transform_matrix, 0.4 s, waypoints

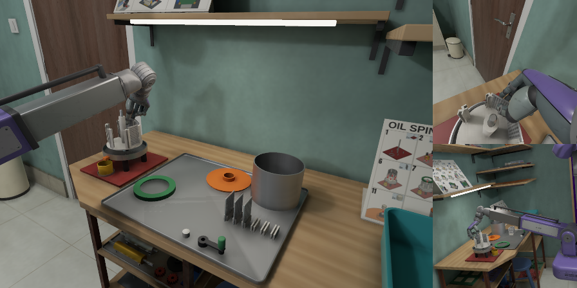R 768 90 168, -29 26 -92, 76 64 -6, 12, tips 14 33 122, 21 60 122, 4 60 123, -9 31 78, -18 32 70. Base. Camera 193 -738 484, 75 53 -39, 59 -81 3
matrix: -0.579 0.762 -0.288 0.768 0.719 0.645 0.261 0.090 0.385 -0.056 -0.921 0.168; gripper: 0.012; thumb: 0.014 0.033 0.122; index: 0.021 0.060 0.122; middle: 0.004 0.060 0.123; ring: -0.009 0.031 0.078; little: -0.018 0.032 0.070
base: 0.000 0.000 0.000

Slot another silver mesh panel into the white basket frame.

matrix: -0.573 0.768 -0.287 0.769 0.724 0.638 0.263 0.088 0.385 -0.057 -0.921 0.183; thumb: 0.014 0.034 0.122; index: 0.021 0.061 0.123; ring: -0.009 0.031 0.079; little: -0.018 0.032 0.071
